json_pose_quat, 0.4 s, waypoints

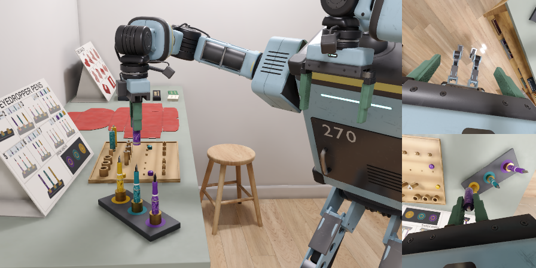R 502 -408 218, 0 0 -100, 39 92 0, 19. L 364 41 326, 0 0 -100, 0 -100 0, 110. Base. Camera 1083 393 526, -68 -66 -32, -71 71 2
{"right": {"position": [0.502, -0.408, 0.218], "rotation": [0.000, 0.200, 0.980, -0.001], "gripper": 0.019}, "left": {"position": [0.364, 0.041, 0.326], "rotation": [0.000, -1.000, 0.000, 0.000], "gripper": 0.110}, "base": [0.000, 0.000, 0.000]}

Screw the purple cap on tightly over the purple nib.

{"right": {"position": [0.540, -0.308, 0.228], "rotation": [-0.001, -0.132, 0.991, 0.004], "gripper": 0.015}, "left": {"position": [0.363, 0.041, 0.326]}}
